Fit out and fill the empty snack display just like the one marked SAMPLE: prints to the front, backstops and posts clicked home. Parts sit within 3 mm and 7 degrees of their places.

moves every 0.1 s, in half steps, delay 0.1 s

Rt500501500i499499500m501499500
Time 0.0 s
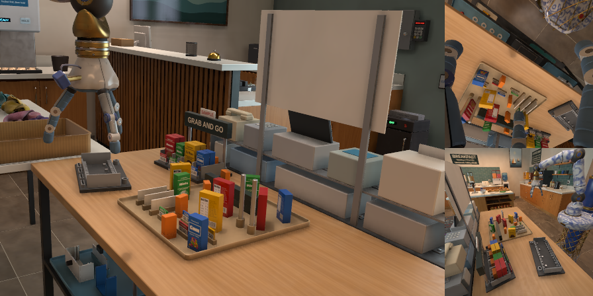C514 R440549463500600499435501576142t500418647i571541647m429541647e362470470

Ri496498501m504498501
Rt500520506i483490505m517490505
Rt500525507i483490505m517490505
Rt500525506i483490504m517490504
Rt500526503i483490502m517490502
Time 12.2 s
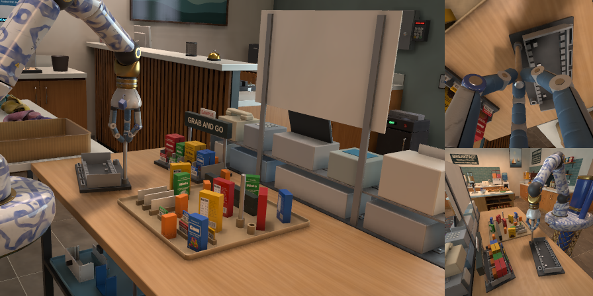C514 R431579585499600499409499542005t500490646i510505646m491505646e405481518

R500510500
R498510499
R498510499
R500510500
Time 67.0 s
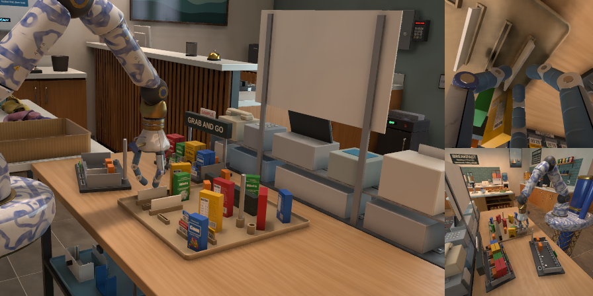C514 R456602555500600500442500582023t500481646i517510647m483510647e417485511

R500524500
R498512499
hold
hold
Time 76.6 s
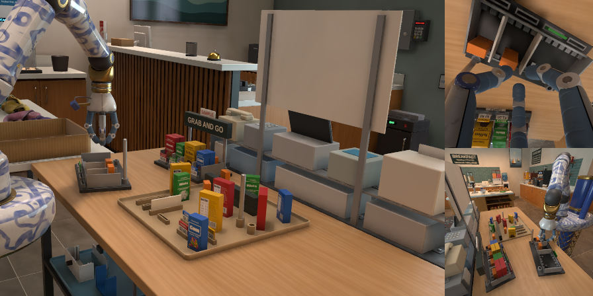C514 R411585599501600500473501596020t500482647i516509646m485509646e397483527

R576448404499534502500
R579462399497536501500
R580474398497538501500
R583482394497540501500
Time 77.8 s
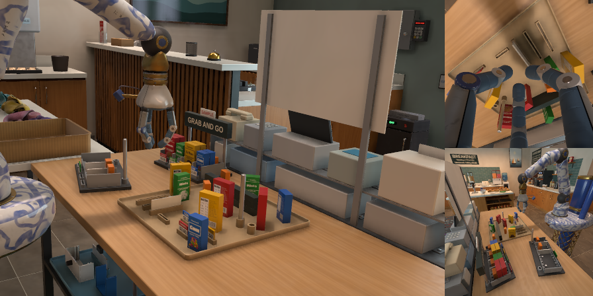C514 R461570533500600500552500585020t500482647i516509646m485509646e398472498

R575540401498536499500
R570556405498534499500
R563572415498532499500
R550592435499524497500
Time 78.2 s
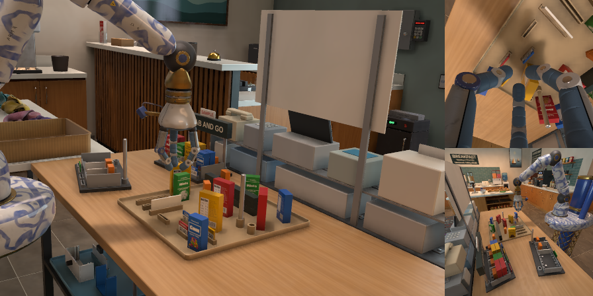C514 R475576515499600500570500571020t500482647i516509646m485509646e409476496

R535602453499516497500
R517588475499508497500
R506564492
R499534502
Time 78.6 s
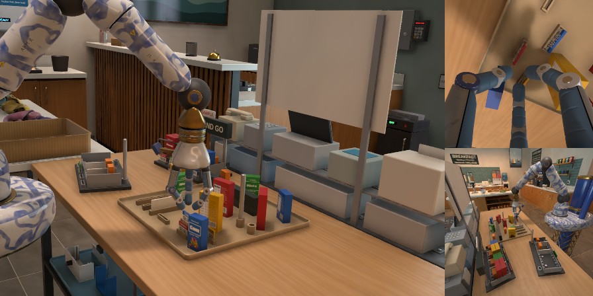C514 R485597501499600500581500559020t500482647i516509646m485509646e422484495

hold
hold
hold
R497518501500502500500
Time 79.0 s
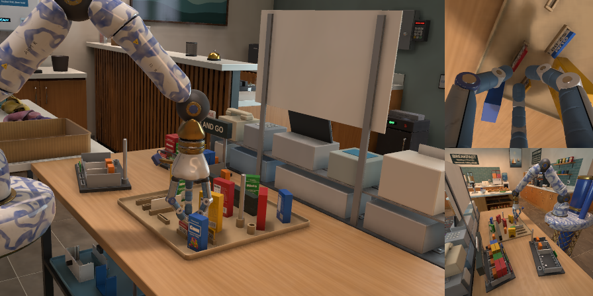C514 R485602502500600500581500559020t500482647i516509646m485509646e424486495

R496536499
R496538499
R497526501
R499512502
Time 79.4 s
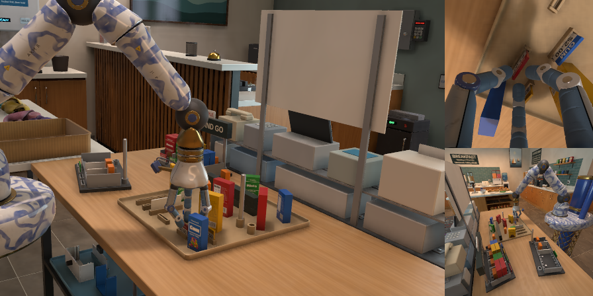C514 R484607502500600500581500558020t500482647i516509646m485509646e427488496

R500504500
hold
hold
Rt500506500i496498500m504498500
hold
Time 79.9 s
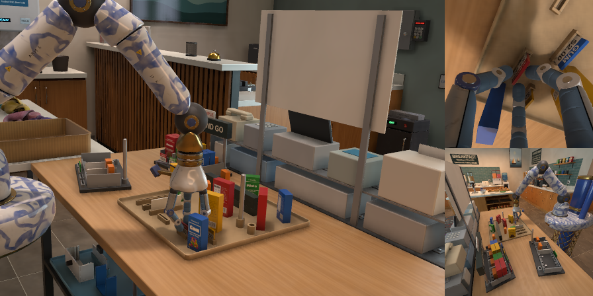C514 R484609502500600500581500558020t500482647i516509646m485509646e428489496

Rt500506500i496497500m504498500
Rt500506500i496497500m504497500
Rt500506500i496497500m504497500
Rt500501499i495497500m501500500
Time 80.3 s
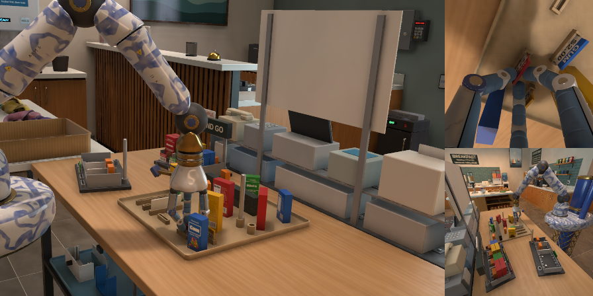C514 R484609502500600500581500558010t500489647i512507647m489507647e428489496

Rt500506496i494496496m506496496
Rt500516490i482489487m518489487
Rt500525484i474484478m527483478
Rt500527482i475483477m526482477
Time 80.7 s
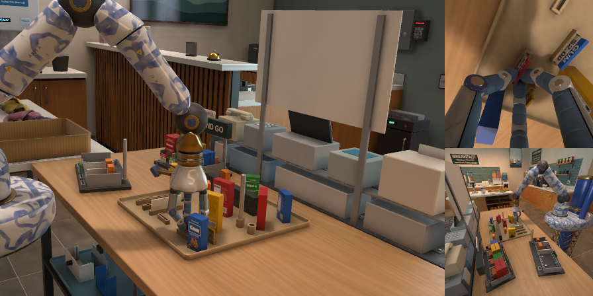C514 R484609502500600500581500558003t500490646i507506645m493506645e428489496

Ri476483478m524483478
Rm523483479
Rm523482479
Rt500526483i477482479
hold
R501484503
R499456504
